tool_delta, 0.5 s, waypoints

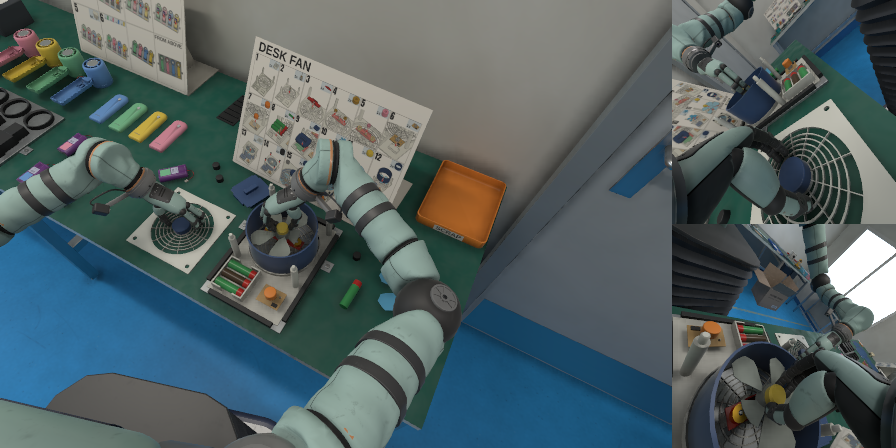R -79 657 419, 0 100 0, -100 0 -6, 19, tips 14 24 104, 17 57 105, 3 54 105. L -311 720 460, 1 100 0, -99 0 12, 54, tips 13 -6 104, 18 -72 105, 4 -72 105. Base. Camera 738, 4 84 55, 100 -4 0

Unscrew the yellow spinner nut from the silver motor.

R500500500500500376486t500514496i500489497m501494498 L500501500499501500501t500500500i500500500m500500500 B500500500
